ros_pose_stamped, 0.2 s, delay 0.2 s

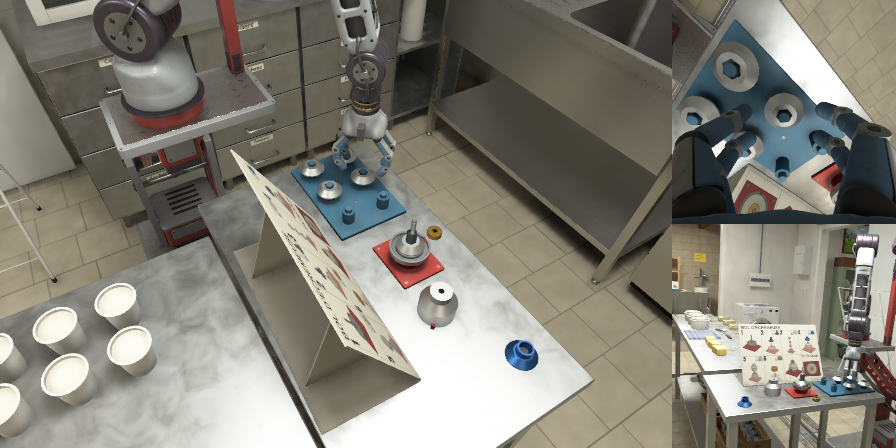R 456 347 933, 0 0 -100, 68 73 1, 69, tips 19 -42 145, 18 43 145, -18 43 145, -18 -42 145. Base. Camera 1150 -108 1657, -58 32 -75, 49 87 -1
pose: {position: {x: 0.4559, y: 0.3474, z: 0.9329}, orientation: {x: 0.368, y: 0.930, z: 0.003, w: 0.001}}
gripper: {position: 0.0691}
thumb: {thumb_x: 0.0185, thumb_y: -0.0423, thumb_z: 0.1447}
index: {index_x: 0.0184, index_y: 0.0428, index_z: 0.1450}
middle: {middle_x: -0.0184, middle_y: 0.0430, middle_z: 0.1449}
ring: {ring_x: -0.0184, ring_y: -0.0423, ring_z: 0.1446}
base: {forward: 0.0000, left: 0.0000, turn_left: 0.000}

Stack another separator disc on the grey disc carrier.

pose: {position: {x: 0.4561, y: 0.3474, z: 0.9261}, orientation: {x: 0.367, y: 0.930, z: 0.002, w: 0.000}}
gripper: {position: 0.0650}
thumb: {thumb_x: 0.0185, thumb_y: -0.0393, thumb_z: 0.1407}
index: {index_x: 0.0184, index_y: 0.0398, index_z: 0.1410}
middle: {middle_x: -0.0184, middle_y: 0.0400, middle_z: 0.1408}
ring: {ring_x: -0.0184, ring_y: -0.0393, ring_z: 0.1406}
base: {forward: 0.0000, left: -0.0001, turn_left: 0.000}
